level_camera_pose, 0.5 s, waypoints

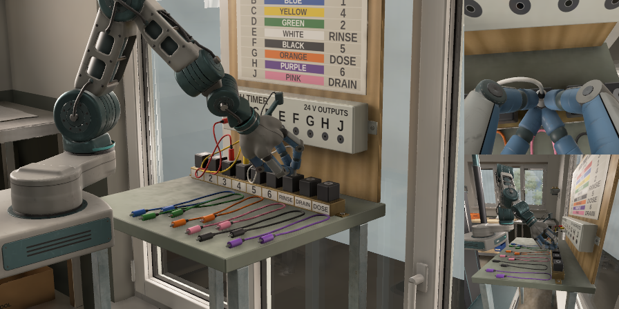R 118 436 1714, 55 72 42, 3 49 -87, 8, tips 0 -18 155, 17 0 155, 0 9 153, -9 0 153. Base. Camera 523, -1 23 97, 100 2 0
R530609679555572542503549413008t500500500i500500500m500500500r500500500 B500500500

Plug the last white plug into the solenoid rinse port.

R529610679554573541502548412024t500495502i505500502m500515505r485500505
